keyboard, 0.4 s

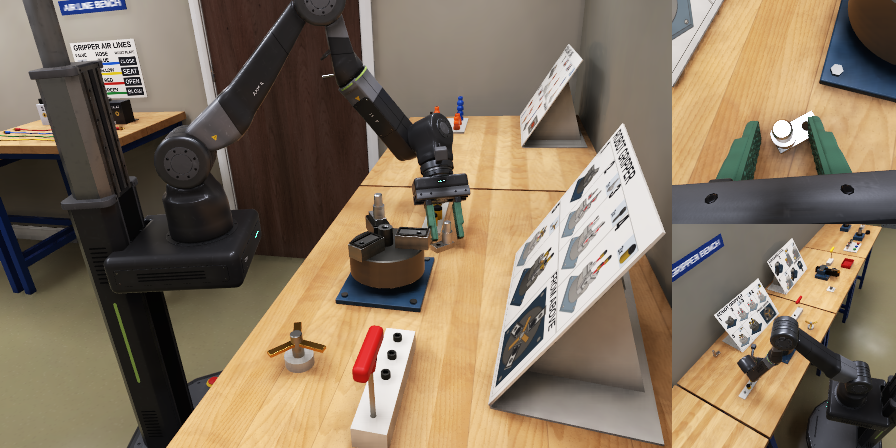R 191 465 938, 3 78 -63, -100 0 -5, 42. Base. Camera 495, -3 41 91, 100 8 0

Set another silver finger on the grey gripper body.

> f1 x42
